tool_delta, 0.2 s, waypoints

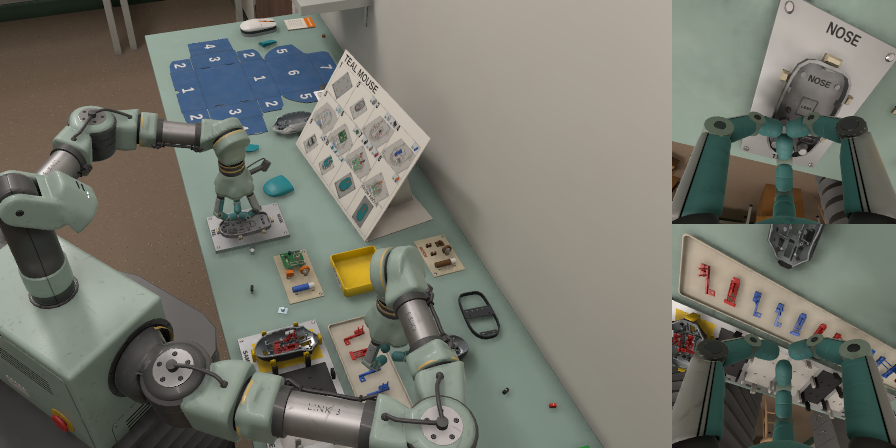R 109 1041 717, 0 100 1, 27 1 -96, 13, tips 0 -14 132, 12 7 132, -13 7 133. L -221 1144 1192, 1 100 0, 93 -1 -36, 5, tips 0 11 132, 9 -5 133, -10 -5 133. Base. Camera 1175, 1 70 72, 100 -1 0

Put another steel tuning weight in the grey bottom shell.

R500500500500500498501t500500500i500500500m500500500 L501500505501501500495t500497498i497503496m502501498 B500500501
